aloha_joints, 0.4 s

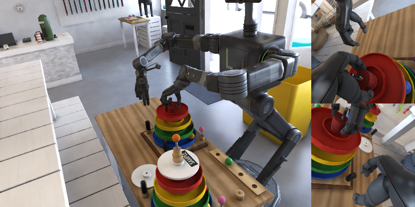R joints 91 64 -98 95 115 -52 -47, 480 -274 203, 0 0 -100, 40 92 0, 49, tips 15 15 124, 23 79 125, 6 79 125, -10 41 66, -21 39 60. L joints 96 13 -100 107 61 -55 53, 399 -113 222, 0 0 -100, -62 79 0, 49, tips 15 -15 124, 23 -79 125, 6 -78 126, -10 -40 66, -21 -39 59. Torso joints 295. Base. Camera 890 879 845, -33 -81 -48, -90 42 -10
[1.667, 0.231, -1.745, 1.871, 1.066, -0.954, 0.931, 0.51, 0.015, -0.015, 0.124, 0.023, -0.079, 0.125, 0.006, -0.078, 0.126, -0.010, -0.040, 0.066, -0.021, -0.039, 0.059, 1.590, 1.117, -1.713, 1.650, 2.006, -0.913, -0.814, 0.51, 0.015, 0.015, 0.124, 0.023, 0.079, 0.125, 0.006, 0.079, 0.125, -0.010, 0.041, 0.066, -0.021, 0.039, 0.060, 0.295, 0.000, 0.000, 0.000]

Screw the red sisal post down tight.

[1.621, 0.007, -1.690, 1.821, 0.920, -1.584, 1.779, 0.51, 0.015, -0.015, 0.124, 0.023, -0.079, 0.125, 0.006, -0.078, 0.126, -0.010, -0.040, 0.066, -0.021, -0.039, 0.060, 1.591, 1.117, -1.713, 1.650, 2.007, -0.914, -0.814, 0.51, 0.015, 0.015, 0.124, 0.023, 0.078, 0.125, 0.006, 0.080, 0.125, -0.010, 0.040, 0.066, -0.021, 0.039, 0.060, 0.294, 0.000, 0.000, 0.000]
